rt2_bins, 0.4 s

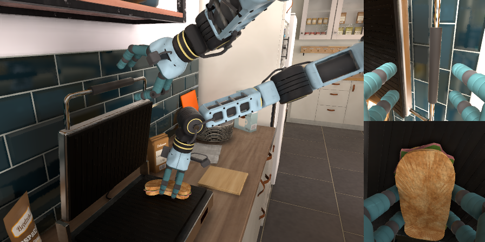R 626 -6 111, 28 8 -96, -29 96 0, 42, tips 18 -28 131, 19 31 131, -19 29 131, -19 -29 132. L 655 101 452, 87 -5 -49, 49 -2 87, 61, tips 19 39 131, 19 -39 131, -19 -39 131, -19 38 131. Camera 342 596 540, 36 -88 -31, -93 -37 -1

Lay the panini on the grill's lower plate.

0 128 128 128 128 128 128 87 128 110 128 128 144 128 128 146 129 128 110 129 128 128 128 128 128 128 114 128 128 128 128 128 128 128 128 128 128 128 128
